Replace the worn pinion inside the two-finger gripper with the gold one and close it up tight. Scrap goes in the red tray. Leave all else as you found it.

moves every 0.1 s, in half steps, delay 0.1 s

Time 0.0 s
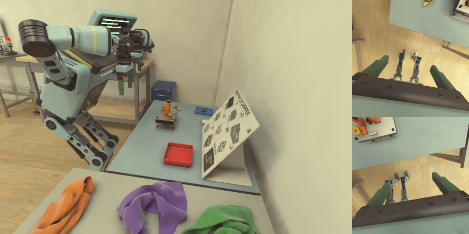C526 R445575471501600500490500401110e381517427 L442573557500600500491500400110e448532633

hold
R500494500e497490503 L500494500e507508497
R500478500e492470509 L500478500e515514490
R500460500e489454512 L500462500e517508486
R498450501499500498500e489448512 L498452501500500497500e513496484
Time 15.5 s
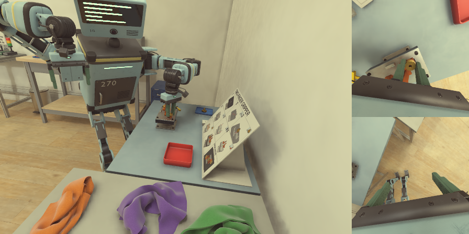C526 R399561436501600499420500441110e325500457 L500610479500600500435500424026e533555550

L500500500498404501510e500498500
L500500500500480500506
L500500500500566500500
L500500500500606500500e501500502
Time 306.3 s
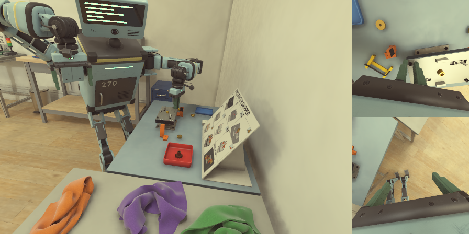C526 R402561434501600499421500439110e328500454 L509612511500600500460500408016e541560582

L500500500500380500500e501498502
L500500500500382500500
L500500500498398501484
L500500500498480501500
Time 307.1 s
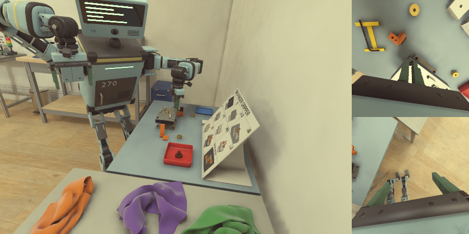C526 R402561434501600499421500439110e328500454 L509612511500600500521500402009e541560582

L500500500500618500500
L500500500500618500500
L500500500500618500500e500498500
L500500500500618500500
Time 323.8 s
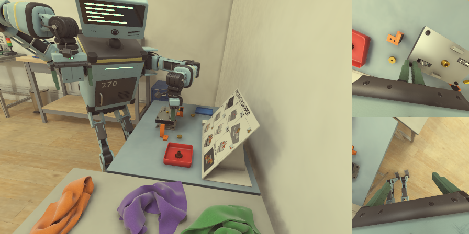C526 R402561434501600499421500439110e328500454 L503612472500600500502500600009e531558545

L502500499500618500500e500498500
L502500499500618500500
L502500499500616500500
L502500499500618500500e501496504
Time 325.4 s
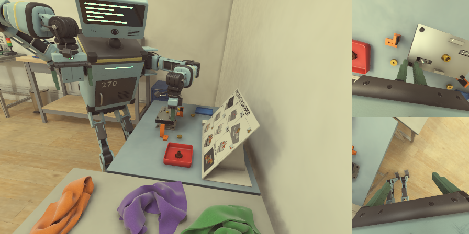C526 R402561434501600499421500439110e328500454 L503612472500600500507500600016e531558545

L500500500500384500500e500500500
L500500500500382500500
L500498500498382501500
L500500500498382501500e501498502
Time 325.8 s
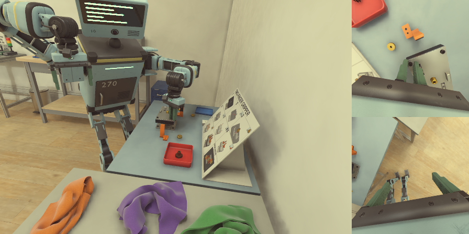C526 R402561434501600499421500439110e328500454 L503612472500600500428500569016e531558545

L500500500500382500500
L500500500500382500500
L500500500500382500500e499500498
L500500500501384502500
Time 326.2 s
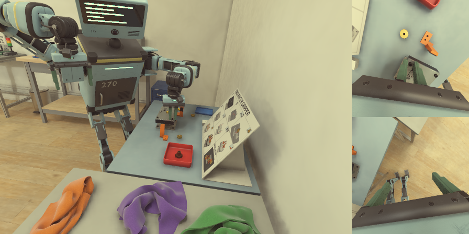C526 R402561434501600499421500439110e328500454 L503612472500600500403500477016e531559545

L500500500500382500500
L500502500500382500500e500500500
L499498498498382501500
L500498500498382501500
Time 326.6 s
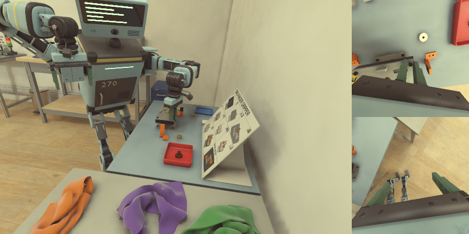C526 R402561434501600499421500439110e328500454 L503612472500600500457500410016e531559545

L501500502500384500500e500500500
L500500500500382500500
L499500498500384500500
L500500500500390500500e500500500
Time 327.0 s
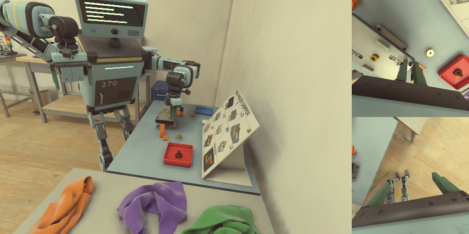C526 R402561434501600499421500439110e328500454 L503612472500600500542500409016e531559545

L500500500500430500500
hold
hold
hold
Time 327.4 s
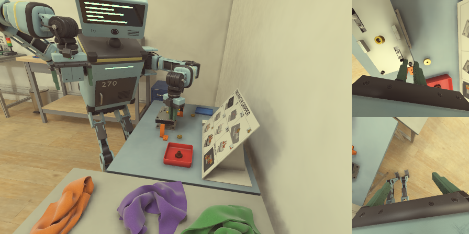C526 R402561434501600499421500439110e328500454 L503612472500600500575500434016e531559545

L500500500500550500484
L500500500500598500500
L500500500500616500500e501496502
L500500500500618500500
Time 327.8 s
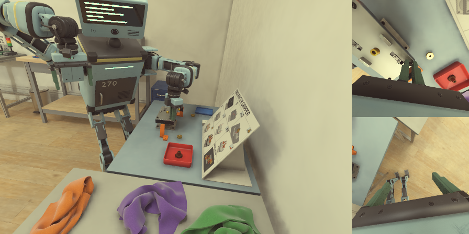C526 R402561434501600499421500439110e328500454 L503612472500600500538500407009e531560545

L500500500500618500500
L500500500500618500500e500496500
L500500500500618500500
L502500499500618500500
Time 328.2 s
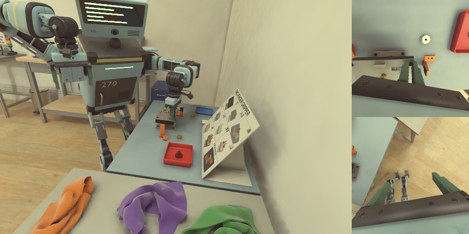C526 R402561434501600499421500439110e328500454 L503612472500600500452500412009e531559545

L502500499500618500500e500496500
L502500499500616500500
L500500500500616500500
L500500500500618500500e500498500
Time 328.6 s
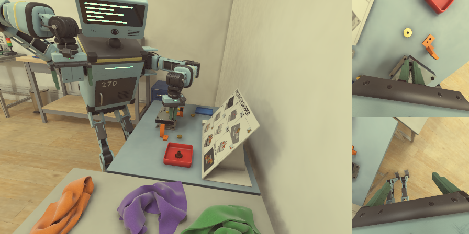C526 R402561434501600499421500439110e328500454 L503612473500600500404500471009e531558545

L500500500500618500500
L500500500500618500500
L500500500500618500500e500496500
L500500500500618500500
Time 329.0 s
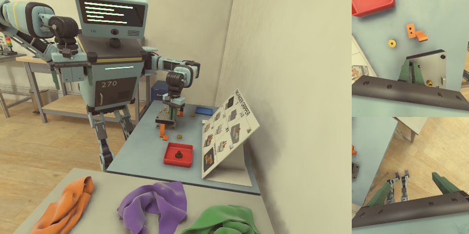C526 R402561434501600499421500439110e328500454 L503612473500600500424500565009e531559545

L500500500500616500500
L500500500500618500500e500498500
L500500500500618500500
L500500500500618500500
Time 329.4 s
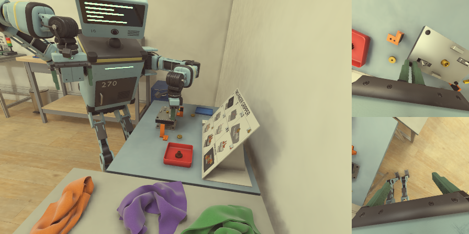C526 R402561434501600499421500439110e328500454 L503612472500600500502500600009e531558545

L500500500500618500500e501498502
L500500500500618500500
L500500500500616500500e500496500
L500500500500618500500
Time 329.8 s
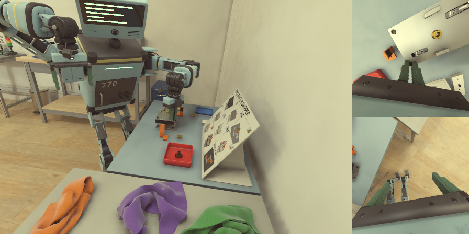C526 R402561434500600499421500439110e328500454 L503612472500600500571500570009e531558545

L500500500500618500500
L500500500500602500510e500498500
L500500500500518500507
L500500500500430500500
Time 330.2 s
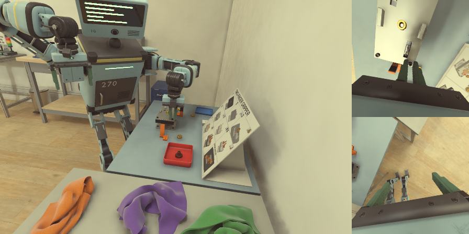C526 R402561434501600499421500439110e328500454 L503612472500600500600500492019e531558545

L500500500500392500500e500500500
L500500500500384500500
L500500500500382500500
L500500500500380500500e500498500
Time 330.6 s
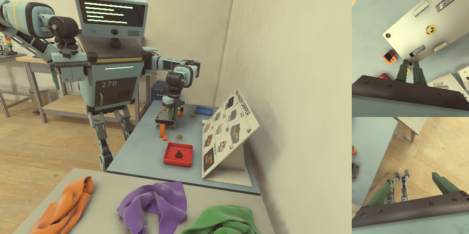C526 R402561434501600499421500439110e328500454 L503612472500600500575500566016e531558545

L500500500500382500500
L500500500500382500500
L500502500500384500500e500500500
L500500500500382500500
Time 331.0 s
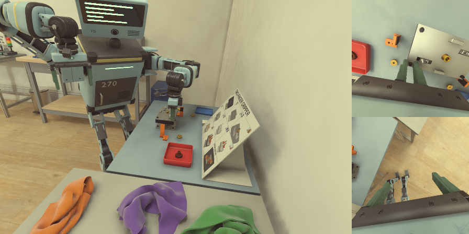C526 R402561434501600499421500439110e328500454 L503612472500600500508500600016e531558545

L500498500500382500500
L500500500500382500500e500500500
L500500500500384500500
L500500500500382500500
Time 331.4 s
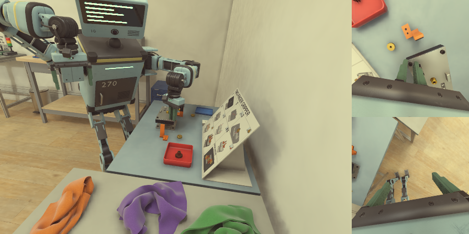C526 R402561434501600499421500439110e328500454 L503612472500600500420500560016e531558545

L500502500500382500500e500500500
L500500500500382500500
L500498500500382500500
L500500500500382500500e500498500
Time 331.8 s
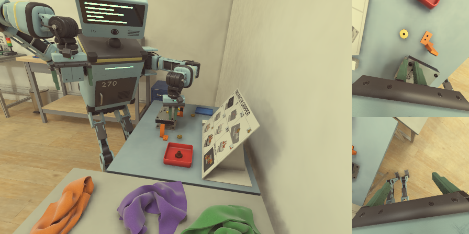C526 R402561434501600499421500439110e328500454 L503612472500600500403500477016e531558545

L500500500498384501500
L500498500500382500500
L500500500500382500500e500500500
L499500498500382500500
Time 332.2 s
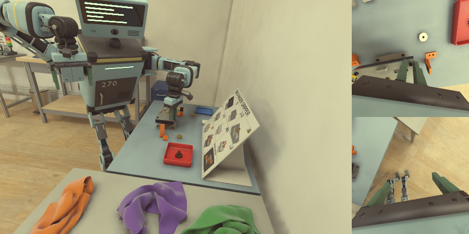C526 R402561434501600499421500439110e328500454 L503612473500600500446500416016e531559545

L500500500500382500500
L500500500500382500500e500502500
L500500500500382500500
L500500500500400500484e500498500
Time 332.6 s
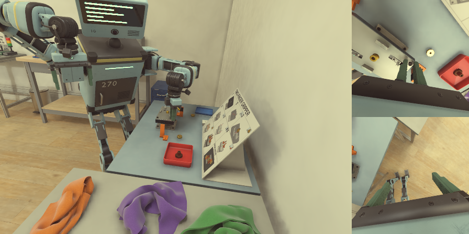C526 R402561434501600499421500439110e328500454 L503612472500600500542500409016e531559545

L500500500500482500500
L500500500500568500500
L500500500500610500500e501496502
L500500500500616500500
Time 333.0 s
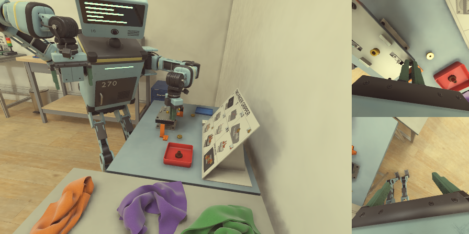C526 R402561434501600499421500439110e328500454 L503612472500600501547501412009e531559545

L500500500500616500500
L500500500500620500500e500498500
L500500500500618500500
L500500500500616500500
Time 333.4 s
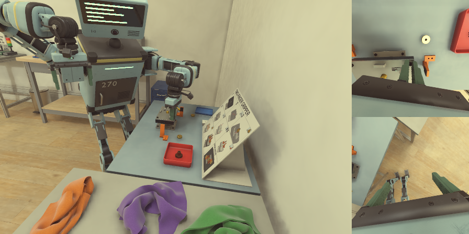C526 R402561434501600499421500439110e328500454 L503612472500600500451501413009e531559545

L500500500500618500500e500496500
L500500500500618500500
L500500500500618500500
L500500500500616500500e500496500
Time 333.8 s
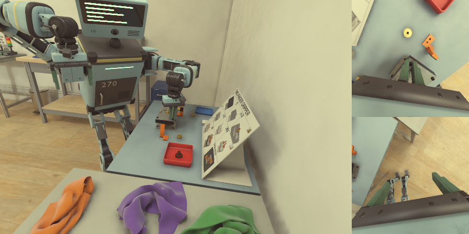C526 R402561434501600499421500439110e328500454 L503612472500600500402500482009e531558545

L500500500500618500500
L500500500500618500500
L500500500500618500500e500498500
L500500500500618500500
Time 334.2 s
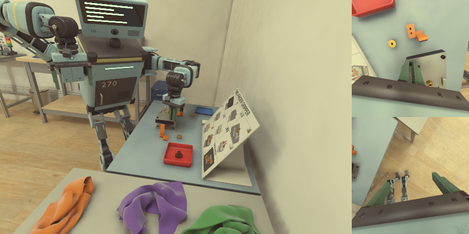C526 R402561434501600499421500439110e328500454 L503612472500600500424500565009e531559545

L500500500500618500500
L500500500500616500500e500496500
L500500500500618500500
L500500500500616500500
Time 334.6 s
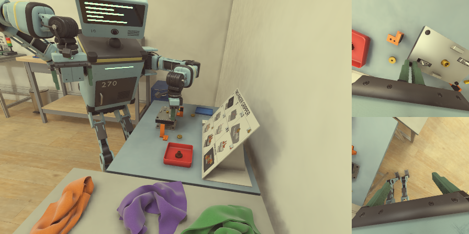C526 R402561434501600499421500439110e328500454 L503613472500600500502500600009e531558545

L500500500499618498500e500498500
L500500500499618498500
L500500500500618500500
L500500500500618500500e501498502
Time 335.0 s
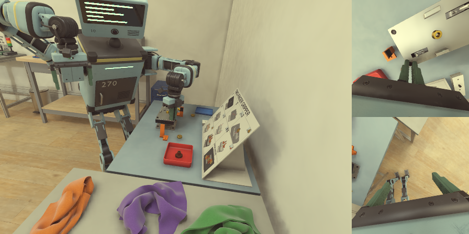C526 R402561434501600499421500439110e328500454 L503613472500600500579500562009e531558545

L500500500500616500500
L500500500500610500500
L500500500500570500500
hold
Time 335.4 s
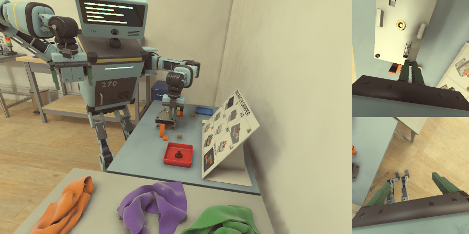C526 R402561434501600499421500439110e328500454 L503613472500600500599500485009e531558545

hold
L500500500500500500500
hold
L500500500500492500510
L500500500500450500507e500494500
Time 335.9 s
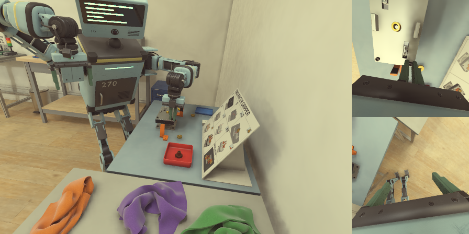C526 R402561434501600499421500439110e328500454 L503613472500600500598500481009e531558545

L500500500500406500500
L500498500500388500500
L500500500500384500500e500498500
L500500500500382500500
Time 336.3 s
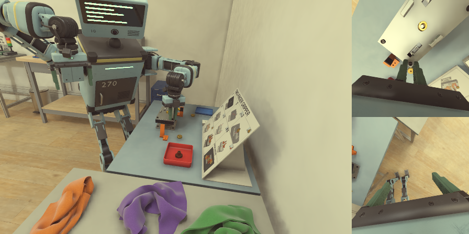C526 R402561434501600499421500439110e328500454 L503612472500600500588500548016e531558545

L500500500500382500500
L500500500500382500500e500500500
L500500500500384500500
L500500500500384500500
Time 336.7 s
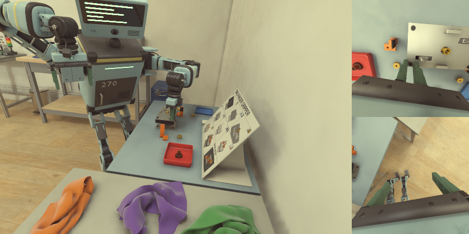C526 R402561434501600499421500439110e328500454 L503612472500600500519500598016e531558545

L500500500501382502500e500498500
L500500500501382502500
L500498500500382500500
L500500500500384500500e500500500
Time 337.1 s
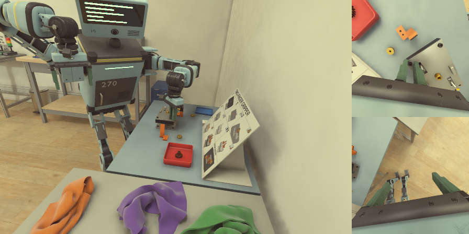C526 R402561434501600499421500439110e328500454 L503612472500600500435500576016e531558545

L500500500500384500500
L500500500500382500500
L500500500500382500500e500500500
L500500500500382500500
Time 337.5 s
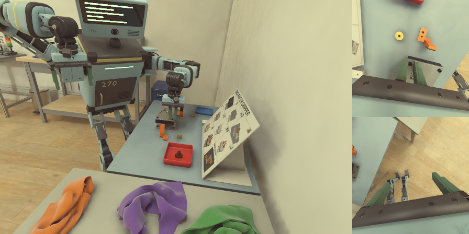C526 R402561434501600499421500439110e328500454 L503612472500600500400500499016e531559545

L500500500500382500500
L500500500501382502500e500498500
L500498500498384501500
L500498500500382500500
